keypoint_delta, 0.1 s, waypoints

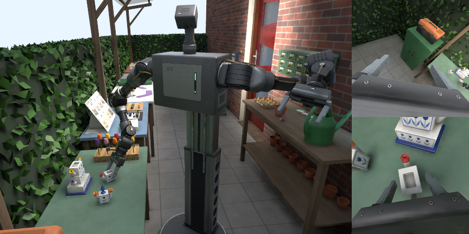R -430 831 1233, -46 81 -36, -61 0 79, 76. L 400 272 716, -63 54 -56, -71 -10 70, 110. Base. Camera 890, -1 35 94, 100 2 0

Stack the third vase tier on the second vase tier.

R491513494504500500501500498 L500500500 B500500500
